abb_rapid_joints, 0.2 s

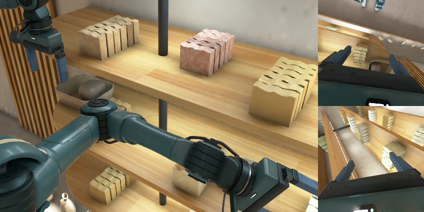R joints 79 -18 82 121 141 52 45, 391 -610 1146, 41 -79 -45, -11 45 -89, 103. L joints 121 31 -94 100 118 -96 70, 406 96 1222, 0 0 -100, 0 100 0, 110. Torso joints 472. Camera -114 -639 1653, 69 48 -54, 57 -82 0
T_ROB_R: MoveAbsJ [79.1,-18.4,81.5,121.1,140.9,52.2,45.4], vmax, fine, tool0;
T_ROB_R: g_MoveTo 103.0;
T_ROB_L: MoveAbsJ [120.8,30.6,-94.4,100.4,118.1,-96.3,70.4], vmax, fine, tool0;
T_ROB_L: g_MoveTo 110.0;
Set_torso [472.0];

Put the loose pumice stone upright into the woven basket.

T_ROB_R: MoveAbsJ [68.9,-18.4,78.4,117.2,148.7,52.8,34.1], vmax, fine, tool0;
